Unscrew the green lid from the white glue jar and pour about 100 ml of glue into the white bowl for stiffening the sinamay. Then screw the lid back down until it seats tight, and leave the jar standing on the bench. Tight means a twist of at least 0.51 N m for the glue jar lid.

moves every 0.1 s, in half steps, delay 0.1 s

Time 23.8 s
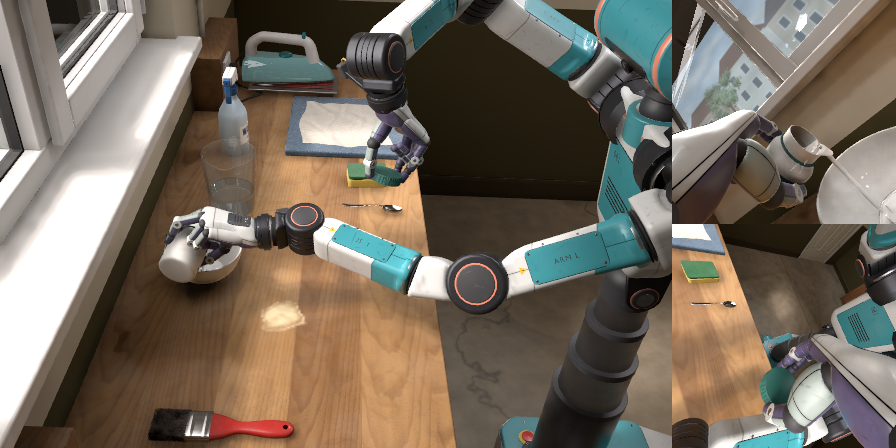C537 R528658496476594477584532544048t516515622i525577623m507578623r492529564l483531556e568597555 L440695486425565491566575498058t515490623i524417623m506417623r492472564l483469557e565681452

L502490504484500505500
L502492504486500502500
L502494504490500502500
L502496502494500502500
L502496500496500500500
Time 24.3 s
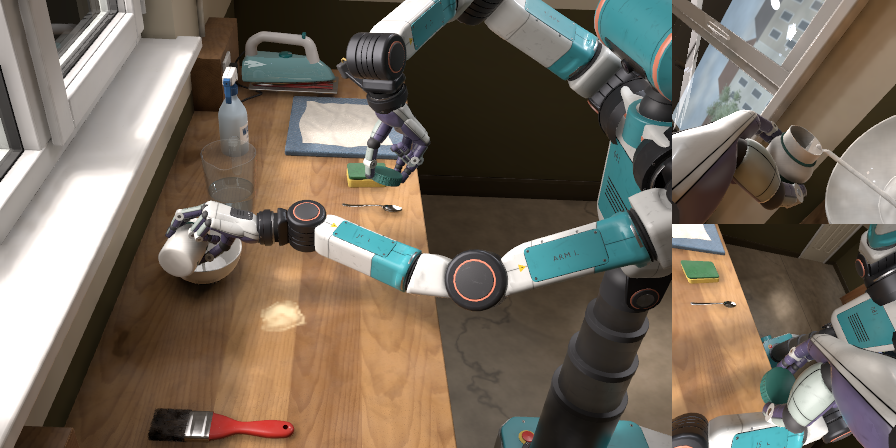C537 R528658496476594477584532544048t516515622i525577623m507578623r492529564l483531556e568597555 L440693487423561482563577488058t515490623i524417623m506417623r492472564l483469557e565681452

L500496500496500500500
hold
L502498502498500500500
hold
hold
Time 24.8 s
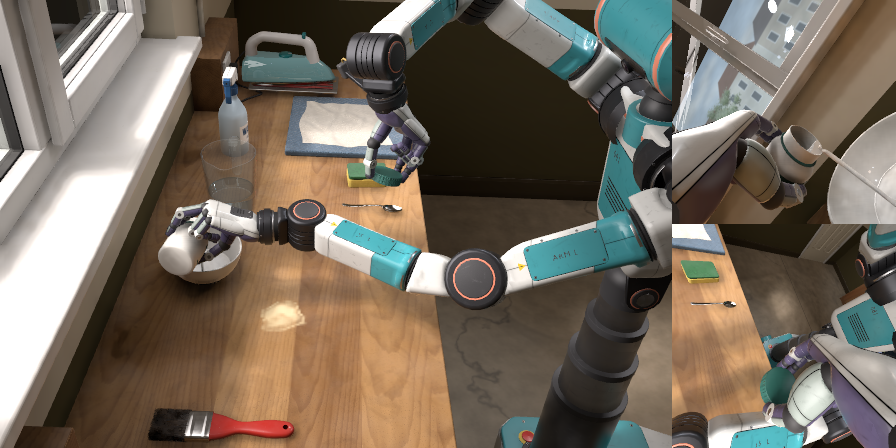C537 R528658496476594477584532544048t516515622i525577623m507578623r492529564l483531556e568597555 L440692487422560480563576485058t515490623i524417623m506417623r492472564l483469557e565680452

hold
hold
hold
hold
hold
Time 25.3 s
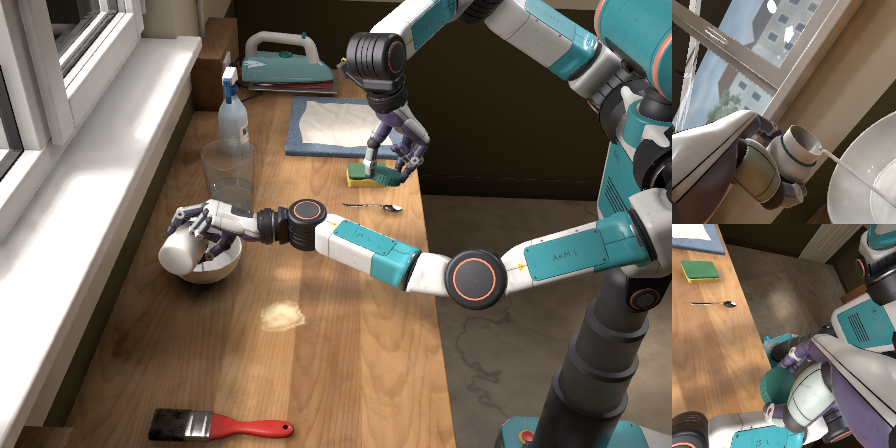C537 R528658496476594477584532544048t516515622i525577623m507578623r492529564l483531556e568597555 L440693487423560480563576485058t515490623i524417623m506417623r492472564l483469557e565680452

hold
L500500498506500500500
L498504496516500497500
L498508494524500495500
L500510494532500495500e500502492
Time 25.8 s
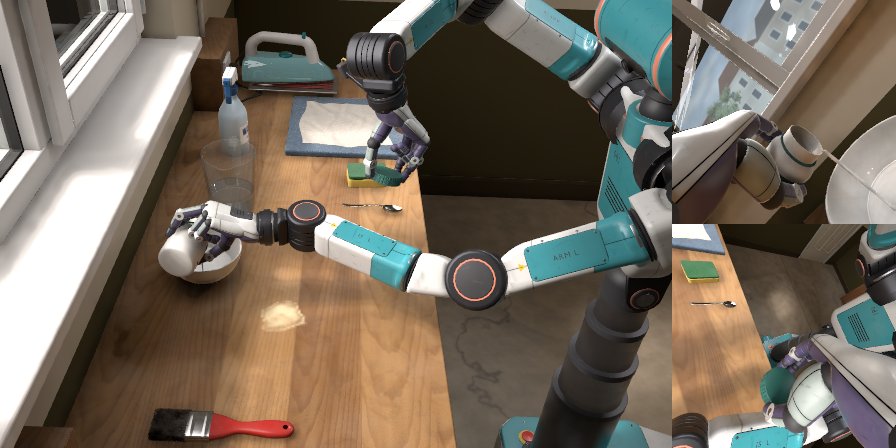C537 R528658496476594477584532544048t516515622i525577623m507578623r492529564l483531556e568597555 L440693487423562483564577490058t515490623i524417623m506417623r492472564l483469557e565681452

L500504492534500493500
L500498492534500493500
L500494494534500493500
L500494496534500493500
L500492498534500493500
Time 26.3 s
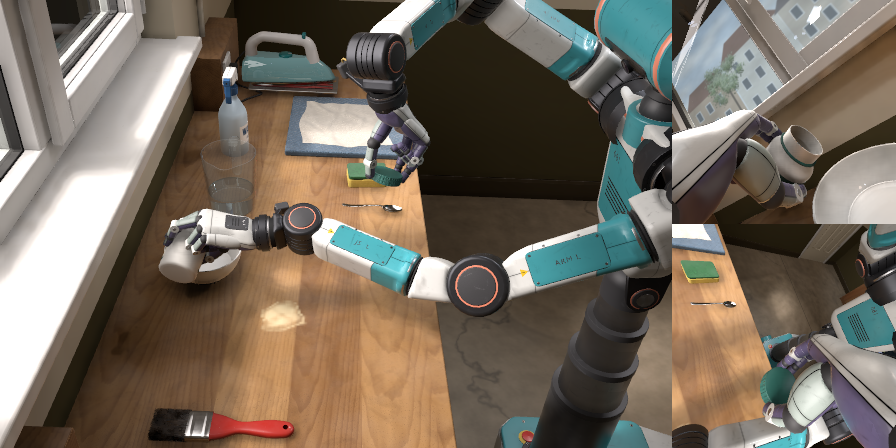C537 R528658496476594477584532544048t516515622i525577623m507578623r492529564l483531556e568597555 L440694486427569504568572513058t515490623i524417623m506417623r492472564l483469557e565681450

L502490498536500493500
L504486500536500491500
L510484500536500491500
L534478497536502493500
L560478492534506493500e532550443
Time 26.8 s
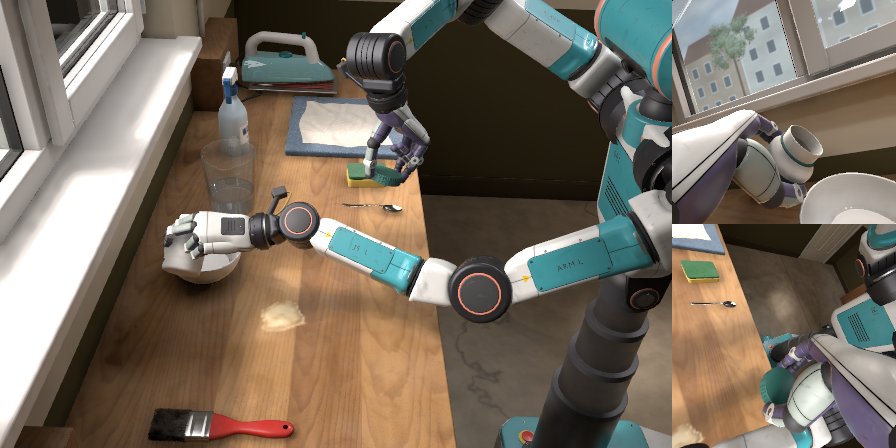C537 R528658496476594477584532544048t516515622i525577623m507578623r492529564l483531556e568597555 L441692486433569527574558535058t515490623i524417623m506417623r492472564l483469557e566683449

L584482487530508493500e546560430
L600488488528510495500e558564432
L608496490524510497500e566562438
L608500488520510497500
L606504486516510497500
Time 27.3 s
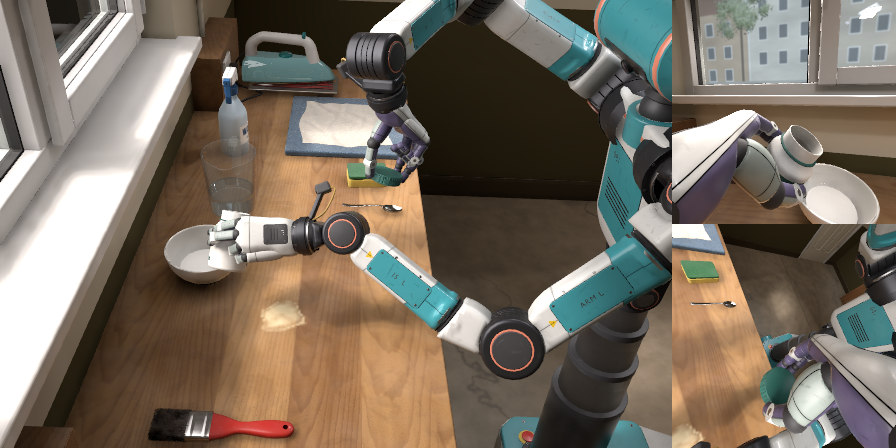C537 R528658496476594477584532544048t517515622i525577623m507578623r492529564l483531556e568597555 L463688484439561550579543544058t515490623i524417623m506417623r492472564l483469557e579699432

L606506486516510497500
L608508488514510500500e578536447
R502500498 L608508486514510500500e580530445
R508504490500494502500 L606506486512510500500e582526449
R513510480502488502500 L606506486512510502500e584522453
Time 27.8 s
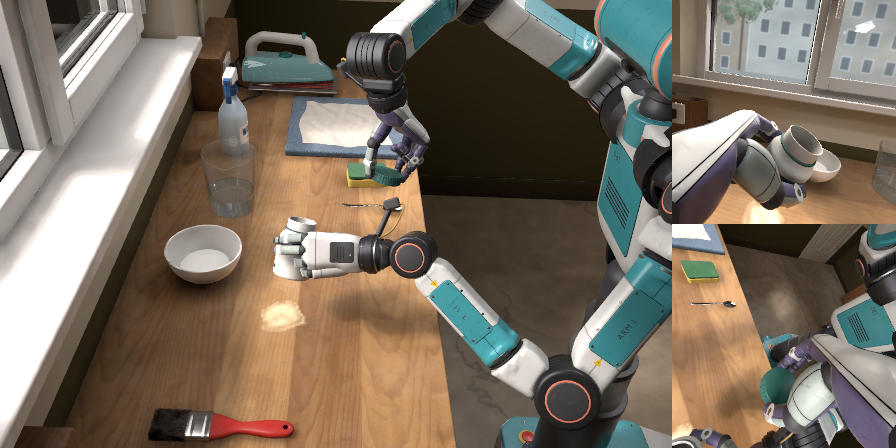C537 R529658496476594476584532544048t517515622i525577623m507578623r492529564l483531556e568597555 L493689481445554564583535543058t515490623i524417623m506417623r492472564l483469557e600710418

R519518467504482504500 L608506488510510502500e590516453
R521526459504478506500 L604508488510510502500e590510455
R515534459504474506500 L588506489508508502500e581502461
R509540466504474506500 L570506492506506500500
R503540474502478504500 L550504496504504500500
